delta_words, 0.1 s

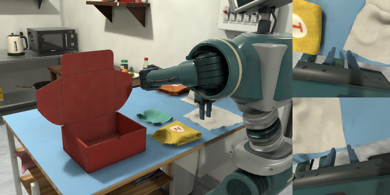R 526 507 1308, 1 100 -5, 83 2 56, 36. L 293 498 1169, 6 100 -4, 78 -2 63, 36. Base. Camera 570, 1 33 94, 100 -3 0

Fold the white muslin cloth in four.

R right 16 down 12 away 1 tipnear 1 ccw 5 tipleft 1 L right 9 down 13 away 4 tipaway 0 B500500500
